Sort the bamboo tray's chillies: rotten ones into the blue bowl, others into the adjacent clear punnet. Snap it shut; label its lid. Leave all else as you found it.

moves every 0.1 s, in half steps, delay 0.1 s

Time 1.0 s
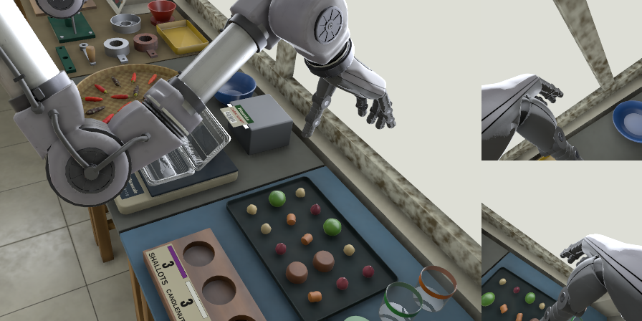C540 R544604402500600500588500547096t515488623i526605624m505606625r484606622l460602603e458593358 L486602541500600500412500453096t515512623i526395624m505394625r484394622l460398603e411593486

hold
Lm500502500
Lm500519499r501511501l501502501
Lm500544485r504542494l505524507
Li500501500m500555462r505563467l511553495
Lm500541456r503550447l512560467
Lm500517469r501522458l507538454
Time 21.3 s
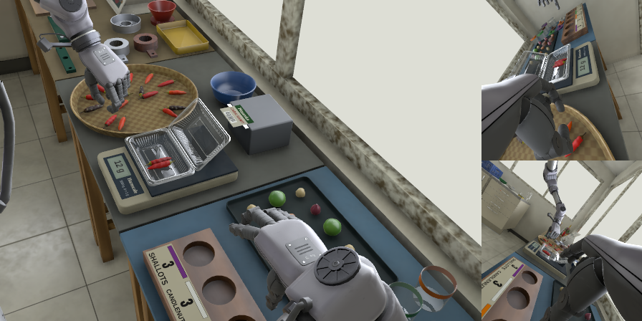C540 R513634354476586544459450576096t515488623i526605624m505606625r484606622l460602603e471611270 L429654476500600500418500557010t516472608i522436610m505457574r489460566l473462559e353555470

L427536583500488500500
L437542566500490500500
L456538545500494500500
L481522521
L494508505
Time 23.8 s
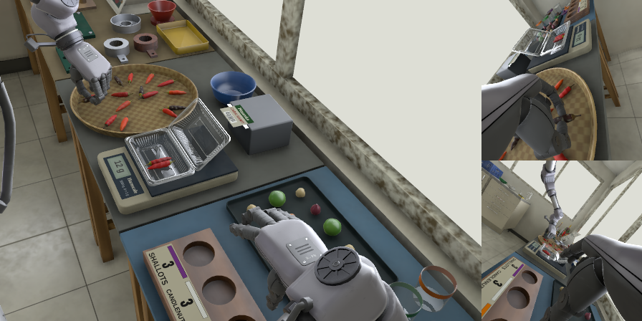C540 R513634354476586544459450576096t515488623i526605624m505606625r484606622l460602603e471611270 L417663492500600500414500550000t515466608i522445609m505456568r489460560l473462555e353560467

L502496501
L512476504501498498500m500499498r500499498l500499498
L529458508504496498500
L562454516505496496500
L592460523505494493500
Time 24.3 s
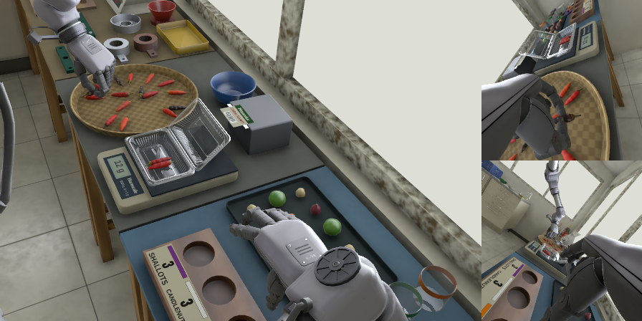C540 R513634354476586544459450576096t515488623i526605624m505606625r484606622l460602603e471611270 L421657493500600502413500549001t515466608i522445610m505455565r488459558l473461552e355553471

L610478524505494493500
L617494528506494495500
L622500532509492494500
L625500531509492494500
L620500531508492496500
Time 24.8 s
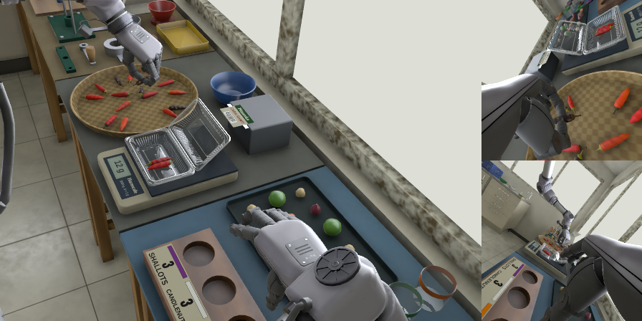C540 R513634354476587544459450576096t515488623i526605624m505606625r484606622l460602603e471611271 L455652502506599508410502543000t515466607i522445610m505455565r488459557l473461552e371587461

L620500531508492496500
L623500530509494494500
L621500529507494493500
L623500530506492495500
L617504531508492496500
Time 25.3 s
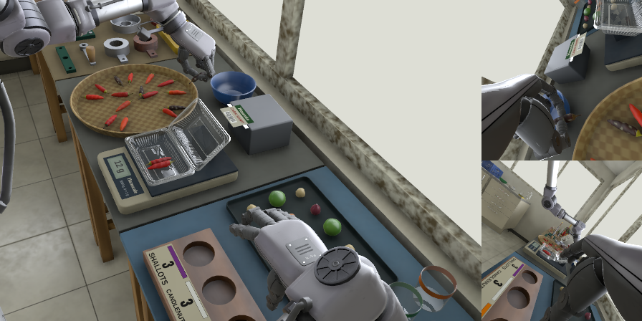C540 R513634354476587544459450576096t515488623i526605624m505606625r484606622l460602603e471611270 L488652511510599513407505537000t515466607i522445610m505455565r488459557l473461552e408598456

L595522525508496496500
L565540516507498497500t501497499r500499500l500499500
L531550507t500499500i500501500
L509548501t500501500i500499500r500501500l500501500
L498530499r500501500l500501500
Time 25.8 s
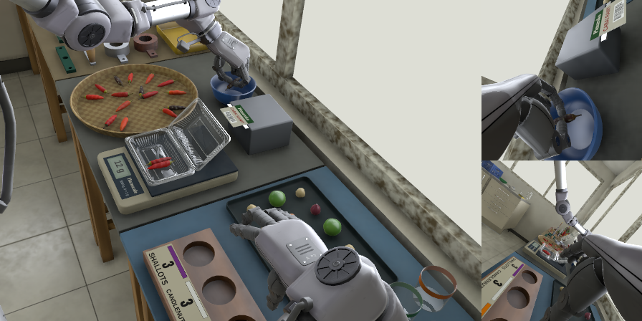C540 R513634354476586544459450576096t515488623i526605624m505606625r484606622l460602603e471611270 L503661515512598517407505535001t515466608i522444610m505455565r488458557l472461552e431592455

Lt500501500i500499500
Lt500501500i500499500
Lt500503500i500497500
Lt500505500i500494500m500501503r500500503l500500502
Lt500503501m500501505r500501505l500501504
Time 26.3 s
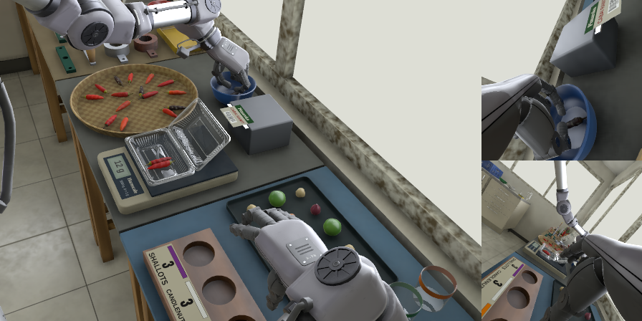C540 R513634354476586544459450576096t515488623i526605624m505606625r484606622l460602603e471611270 L503662514512598518406505535006t515469608i522441610m505456566r488459558l473461553e431592455

L499502502i500496500m500500506r500501506l500501505
L498502503m500500505r500501505l500501505
Lm500500504l500500503
Lr500500502l500500502
hold
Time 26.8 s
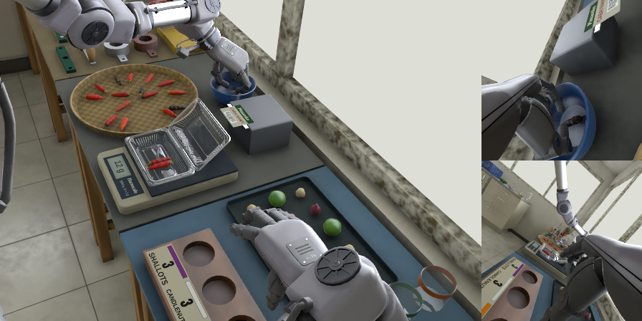C540 R513634354476586544459450576096t515488623i526605624m505606625r484606622l460602603e471611270 L503663515512598518406505535009t515471609i522437610m505456574r489460565l473463559e431591455

Lm500500501
L500484500i500499500
L497458500
L472448495497498500500
L433458487496496502500
L398476478492494504500
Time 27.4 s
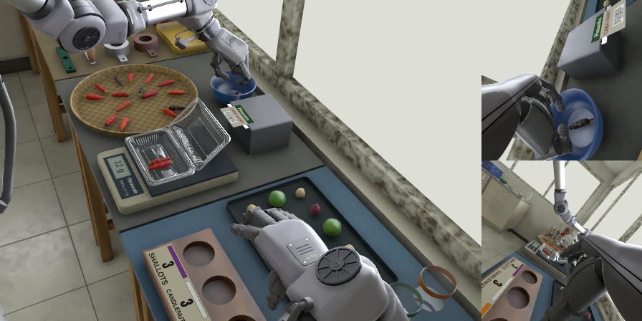C540 R513634354476586544459450576096t515488623i526605624m505606625r484606622l460602603e471611270 L499654514512598517406505534009t515471609i522436610m505456574r489460566l473463559e418597455

L380492472489494505500
L374502470489494505500
L376506472489494505500
L375508473489494505500
L375508473489494505500
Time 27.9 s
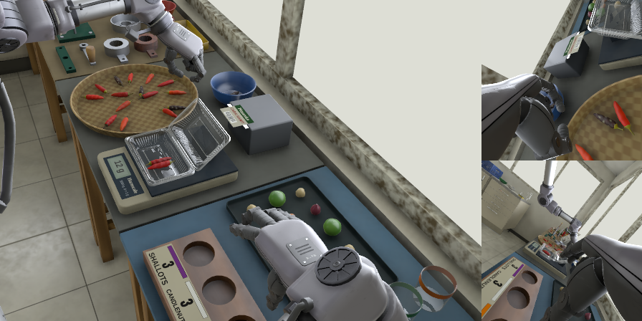C540 R513634354476586544459450576096t515488623i526605624m505606625r484606622l460602603e471611270 L467653506506599510404503528009t515471609i522436610m505456574r489460566l473463559e378594458

L375516473488494506500
L384532475488494506500
L403540478489494505500
L425542484492494504500
L454532492
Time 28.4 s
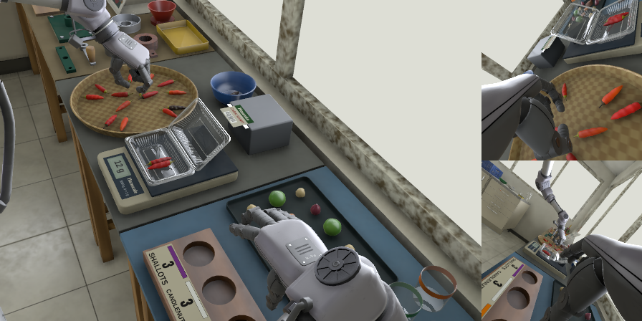C540 R513634354476586544459450576096t515488623i526605624m505606625r484606622l460602603e471611270 L437660499501600501403501522009t515471609i522436610m505456574r489460566l473463559e356575462

L482514497
hold
hold
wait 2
L501500498
hold
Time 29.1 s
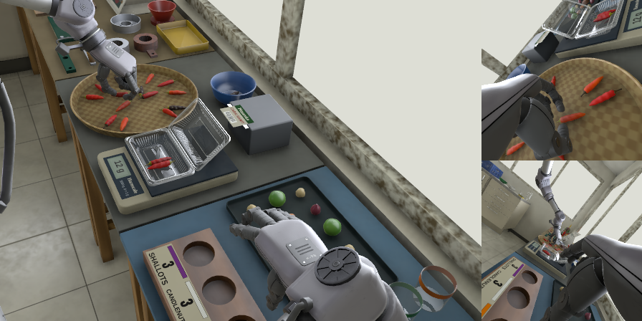C540 R513634354476586544459450576096t515488623i526605624m505606625r484606622l460602603e471611270 L433663499500600500402500521009t515471609i522436610m505456574r489460566l473463559e355574462

hold
hold
L510514497498500499500
L518528495t501498500i500502500
L515532496t500495500i499505500
L506528499i499505500
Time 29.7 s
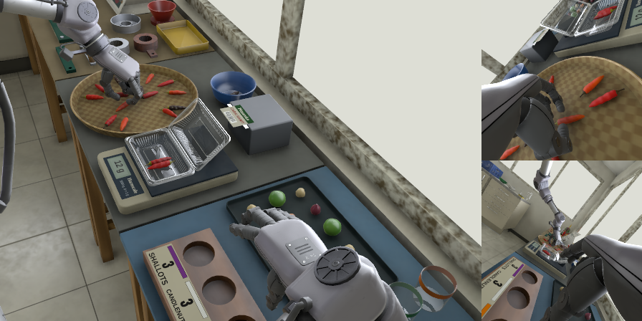C540 R513634354476587544459450576096t515488623i526605624m505606625r484606622l460602603e471611270 L435668498501600499402501521006t516469609i522438610m505456574r489460566l473463559e358582458

L499514502i500505500
L499504502t500498500i499506500
L500500500t500498500i499505500
L500498500t500501499i500501499
L500488500t501499498i500502498m500500499r500500499l500500499
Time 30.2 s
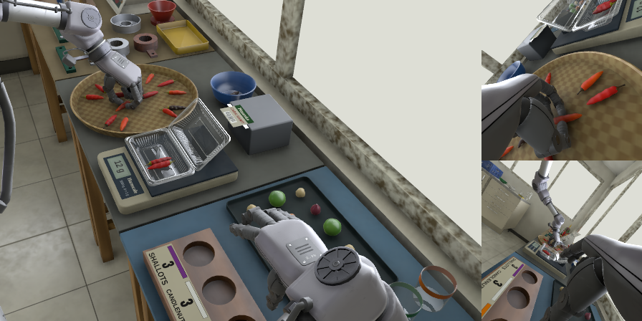C540 R513634354476586544459450576096t515488623i526605624m505606625r484606622l460602603e471611270 L435669498501600500402501521001t515466609i522444610m505456574r489460566l473463559e359584457

L500474500t501497497i500503497m500500497r500500497l500500497
L500468500t501496498
L500470500i500504498m500500497r500500497l500500497
L500482500i500503499m500500497r500500497l500500498
Lm500500497l500500498
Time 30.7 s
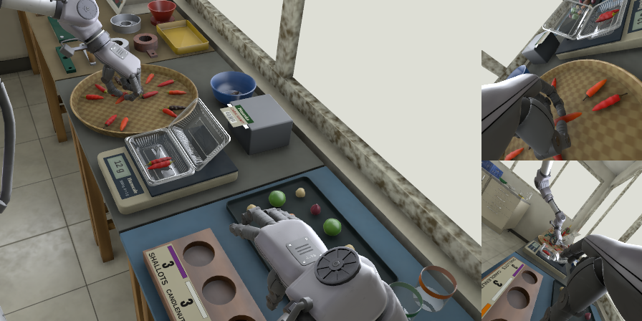C540 R513634354476586544459450576096t515488623i526605624m505606625r484606622l460602603e471611270 L435663498500600500402501521000t515465607i522445609m505456570r489460561l473463556e356577461

Lm500500497r500500497l500499498
Li500504498m500500497r500499498
L501496498499502502500
L504478491499506502500t500496499m500500497r500499499l500499499
L513460478500512500500
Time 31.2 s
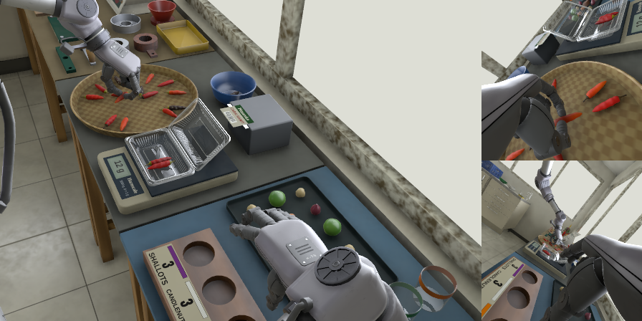C540 R513634354476586544459450576096t515488623i526605624m505606625r484606622l460602603e471611270 L436661497500600499403500523000t515465607i522445609m505456566r488459558l473461553e356575462

L528454449500518500500
L542460419500524500500m500499500r500499499l500499499
L551478399500526500500
L557490391500528500500
L559498392498526499500
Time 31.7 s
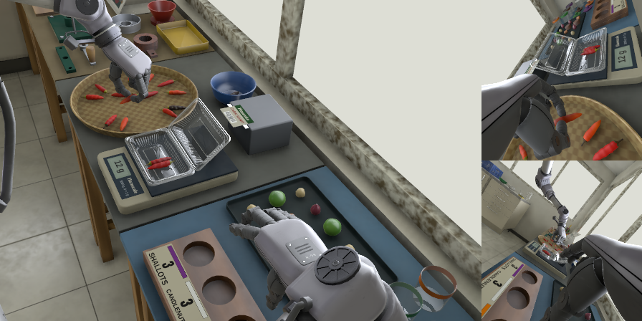C540 R513634354476586544459450576096t515488623i526605624m505606625r484606622l460602603e471611271 L447653476500600500410500544000t515465608i522445609m505455565r488458557l472460552e355579458

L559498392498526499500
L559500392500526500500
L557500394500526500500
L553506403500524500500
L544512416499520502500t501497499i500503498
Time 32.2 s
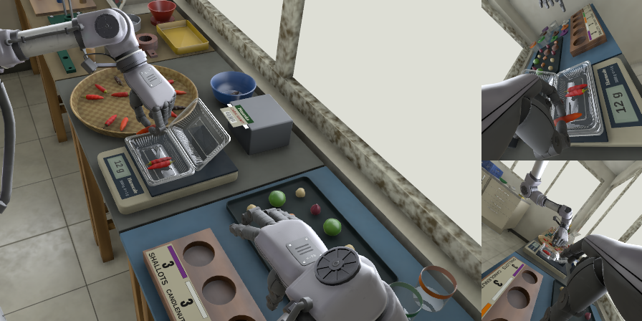C540 R513634354476587544459450576096t515488623i526605624m505606625r484606622l460602603e471611271 L462653447500600500423500564000t515465608i522445609m505455565r488458557l472460552e373609430

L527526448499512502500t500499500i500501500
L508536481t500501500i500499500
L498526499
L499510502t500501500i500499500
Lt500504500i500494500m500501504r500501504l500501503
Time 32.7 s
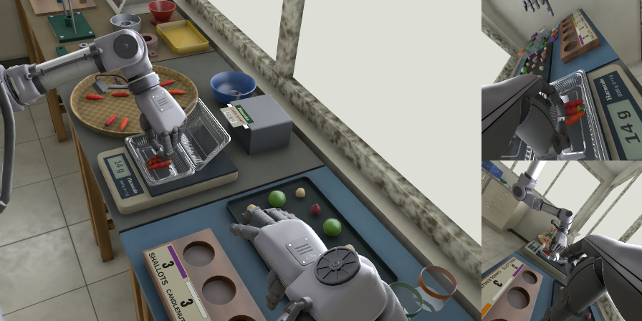C540 R513634354476586544459450576096t515488623i526605624m505606625r484606622l460602603e471611270 L466659441500600500427500568001t515466608i522444609m505455565r488458557l472460552e381615419

L500500500t501505500i501493500m500501507r500501505l501502505
Lt500503500m500501507r500502506l501502506
Lm500500505r500501505
L497486505t500501500i500498500
L494460513t500502500r500500502l500500501
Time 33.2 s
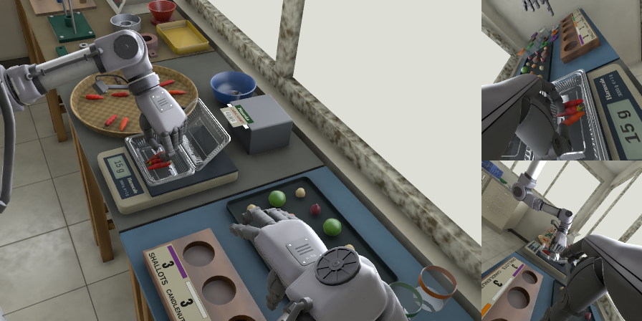C540 R513634354476586544459450576096t515488623i526605624m505606625r484606622l460602603e471611270 L466658441500600500426500568008t515470608i522437609m505457573r489460565l473462558e380615420

L480456542500502500500m500500501l500500501
L459476583500504500500
L444496612500506500500
L440502621500506500500
L440504621500506500500
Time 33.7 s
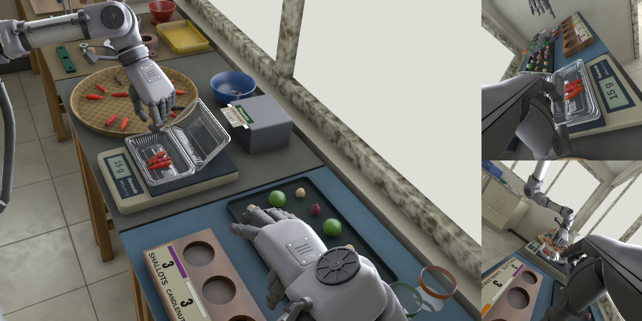C540 R513634354476586544459450576096t515488623i526605624m505606625r484606622l460602603e471611270 L456652460499600500429499570010t515472608i522436609m505457574r489460566l473462559e370602442

L442506618500506500500
L442506618500506500500
L441504620500506500500
L443514616500506500500
L444530612501506498500
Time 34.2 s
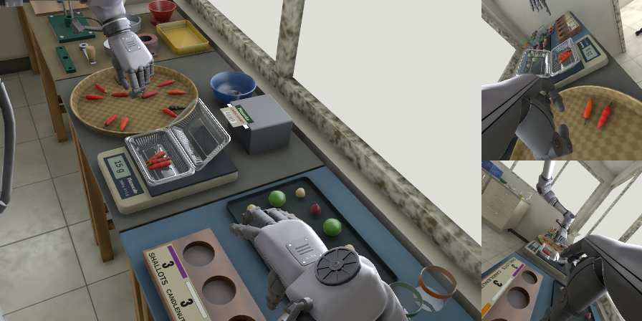C540 R513634354476586544459450576096t515488623i526605624m505606625r484606622l460602603e471611270 L438654496500600500433500574010t515472608i522436609m505457574r489460566l473462559e368583464

L452542593500506500500
L463544570
L480534539
L492518514503502502500
L499508502
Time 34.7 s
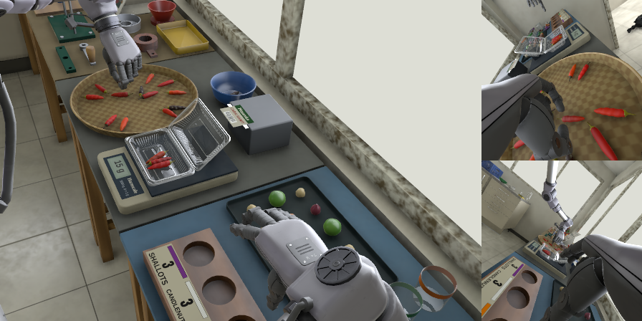C540 R513634354476586544459450576096t515488623i526605624m505606625r484606622l460602603e471611270 L430663512501600500435501576010t515472608i522436609m505457574r489460566l473462559e383587466

hold
hold
L510514490
L515530481t500497500i500501500
L511534484t500494500i499505500
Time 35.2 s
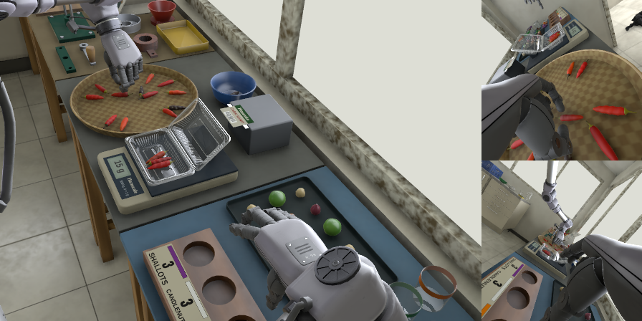C540 R513634354476586544459450576096t515488623i526605624m505606625r484606622l460602603e471611271 L431666510500600500436500577010t515471608i522436609m505457574r489460566l473462559e385589464

L505528493
L502516501i499505500
Li499505500
Lt500499500i499505500
L498498499t500502500i500501500
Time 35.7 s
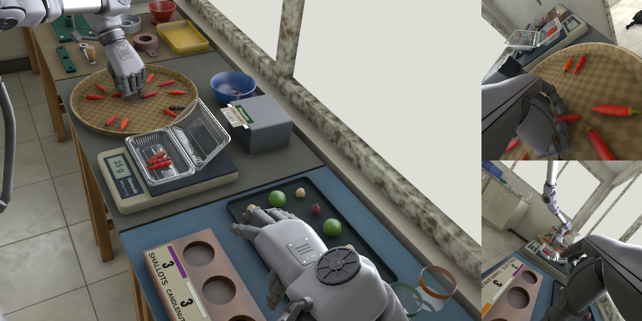C540 R513634354476586544459450576096t515488623i526605624m505606625r484606622l460602603e471611270 L432670509500600500436500577001t515466608i522443610m505457574r489460566l473462559e388591463

L498488499t501499499i500501498m500500499r500500499l500500499
L500474500499500502500t501497498i500502497m500500497r500500497l500500497
L499468502i500502499
L500470500t501496499i500503500m500500497r500500497
L500482500t500496499m500500497r500500497l500500498
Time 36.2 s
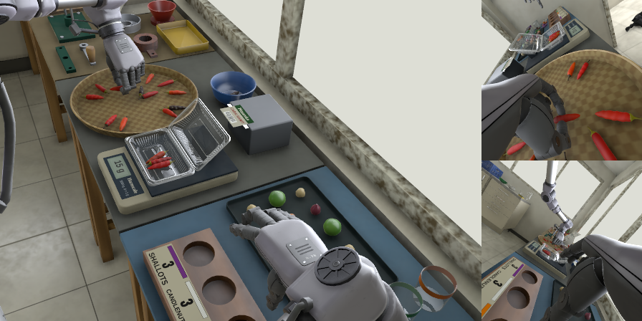C540 R513634354476586544459450576096t515488623i526605624m505606625r484606622l460602603e471611270 L432664509499600500436499577001t516466607i522444609m505456571r489460563l473462557e383588464

Li500504499m500500497l500500498
Lm500500497r500500497l500500498
Li500504498m500500497l500499498
L500496497t501496499i500504498m500500497r500499498
L506474487
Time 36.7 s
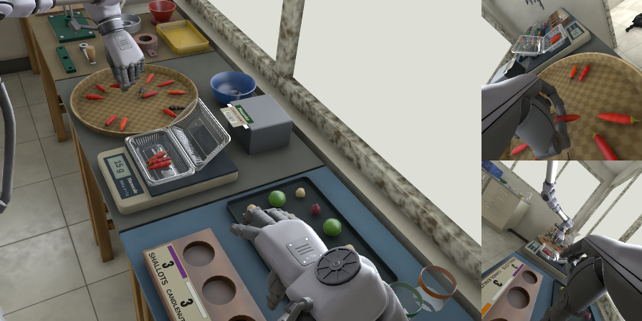C540 R513634354476586544459450576096t515488623i526605624m505606625r484606622l460602603e471611270 L432663509499600500436500577000t515465607i522444610m505456566r489460559l473462554e382588465

L514454473500498500500m500499498r500499499l500499499
L530454440501494498500
L547462406500494500500
L556480385498494499500
L562492380498494499500
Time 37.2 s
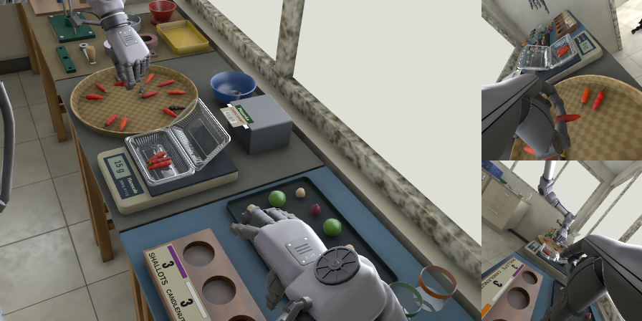C540 R513634354476586544459450576096t515488623i526605624m505606625r484606622l460602603e471611271 L442653490499600501433499574000t515465608i522444610m505455564r488459558l472461553e367583463

L560500383498494499500
L561500382500494497500
L558500382500494497500
L559500380498494499500
L558504389498494499500
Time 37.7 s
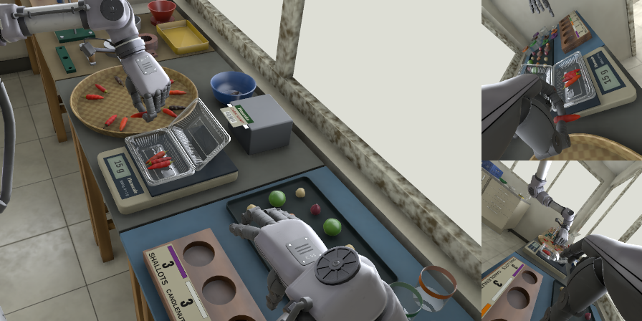C540 R513634354476586544459450576096t515488623i526605624m505606625r484606622l460602603e471611271 L456652461500600500429500570000t515465608i522444610m505455564r488459558l472461553e367596449

L553508400500494500500t501497499r500499500
L532526440500496500500t500499500i500501500
L512540476t500501500i500499500r500501500
R498500503 L498530499r500501500
Lt500501500
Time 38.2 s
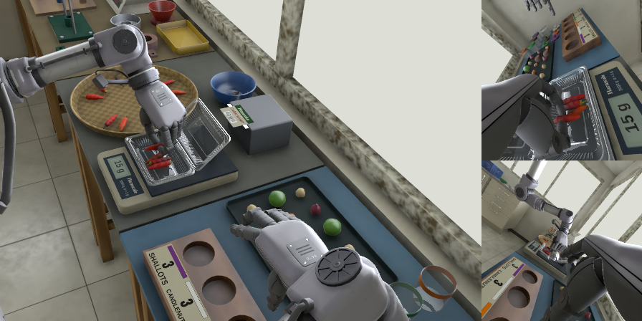C540 R513634354476586544459450576096t515488623i526605624m505606625r484606622l460602603e471611270 L465659444500600500427500568002t515466608i522443610m505455564r488459558l472461553e380614423

Lt500501500i500499500
Lt500503500i500497500
Lt500505500i500493500m500501503r500500502l500501502
Lt500504500i500495500m500501506r500501505l500501504
Lt500501500m500500506r500501506l500501505
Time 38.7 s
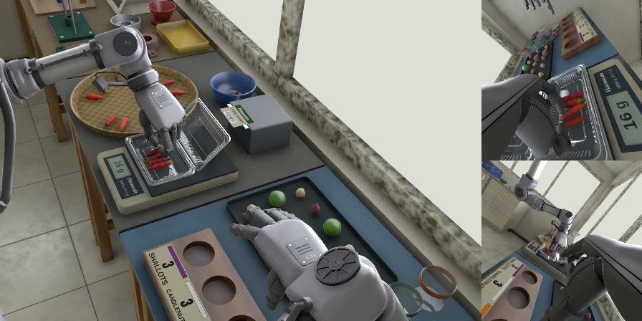C540 R513634354476586544459450576096t515488623i526605624m505606625r484606622l460602603e471611270 L465659444500600500427500568009t515471608i522437610m505456567r489459560l473462555e379614423

L500498500m500500506r500501505l500501504
L498480506t501500500i500499499m500500504r500500503l500501503
L494456515500498500500m500500503r500500502
L480462549500480500500i500499500
L462482588500456500500m500500501
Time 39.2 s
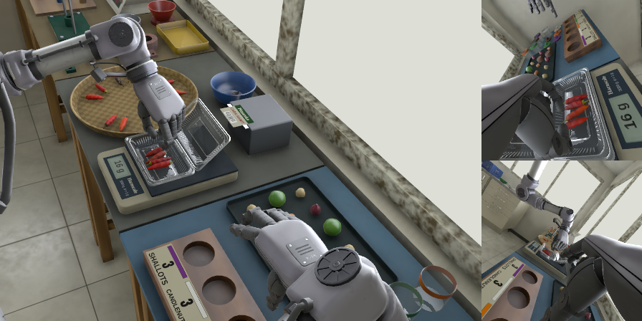C540 R513634354476586544459450576096t515488623i526605624m505606625r484606622l460602603e471611270 L464653447500600500425500566010t516471608i522436609m505456574r489460565l473463559e378612427

L451496612500442500500
L450502621500438500500
L455504620501438498500
L461506619501440498500
L460508623501438498500
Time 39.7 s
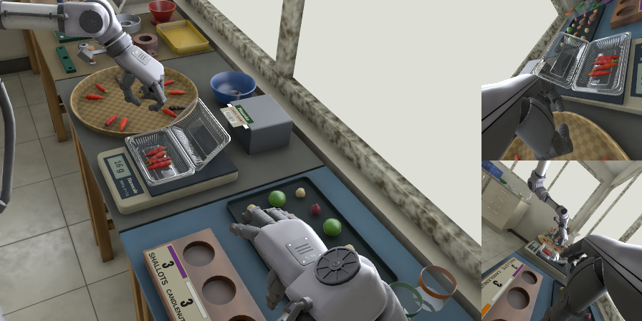C540 R513634354476586544459450576096t515488623i526605624m505606625r484606622l460602603e471611270 L451653480500600500401500513010t516471608i522436610m505456574r489460566l473463559e355584454

L460510626501436498500
L463522618503440500500
L464540611503440500500
L471546587500448500500
L479542561502462501500
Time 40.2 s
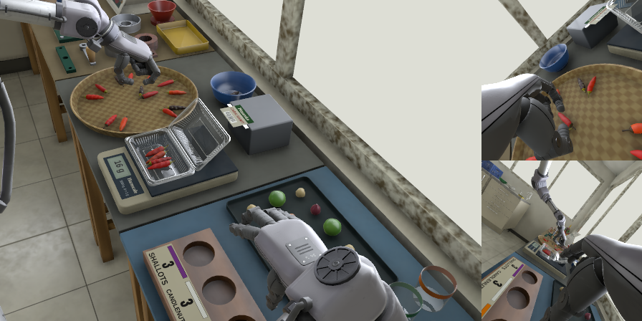C540 R513634354476586544459450576096t515488623i526605624m505606625r484606622l460602603e471611270 L442658508500600499407500464010t516471608i522436610m505456574r489460566l473463559e356582456

L490526532504480501500
L496512512502492501500
hold
hold
L508516503503500500500
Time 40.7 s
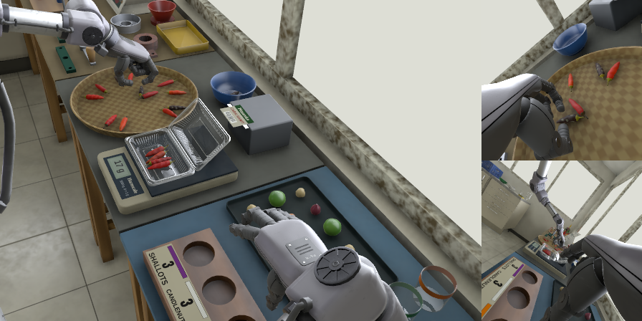C540 R513634354476586544459450576096t515488623i526605624m505606625r484606622l460602603e471611270 L440663514500600500412500452010t516471608i522436610m505456574r489460566l473463559e360588453

L515532506t500498500i500502500
L513534502t500495500i500505500
L504526501
L499516502i500505500
Lt500498501i500505500
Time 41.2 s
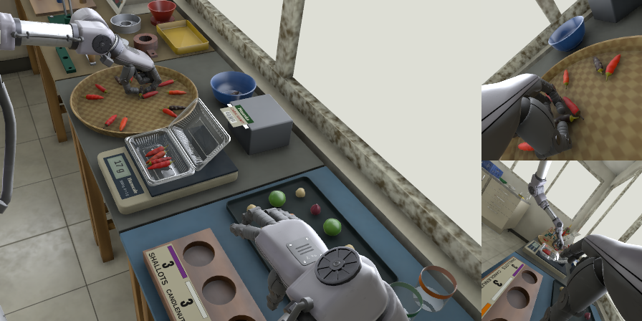C540 R513634354476586544459450576096t515488623i526605624m505606625r484606622l460602603e471611270 L442670515500600501412501452003t516467608i522441610m505456574r489460566l473463559e366595450

Lt500498500i500505500
L500498500t500501499i500501499
L498488499t500499498i500502498m500500498r500500499l500500499
L498474499t500497498i500503497m500500497r500500497l500500497
L500468500t501495499i500504499m500500497
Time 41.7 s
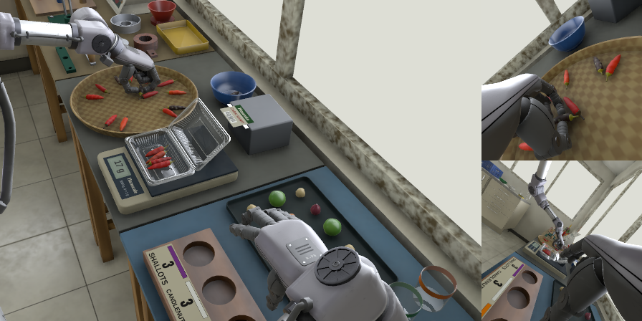C540 R513634354476586544459450576096t515488623i526605624m505606625r484606622l460602603e471611270 L442667515500600501412501452001t516467607i522444609m505456572r489460565l473463558e364593451

L500470500m500500497r500500497l500500497
L500482500m500500497r500500497l500500498
L500494500t500496499i499504498m500500497l500500498
Lm500500497r500500497l500499498
Lm500500497r500499498
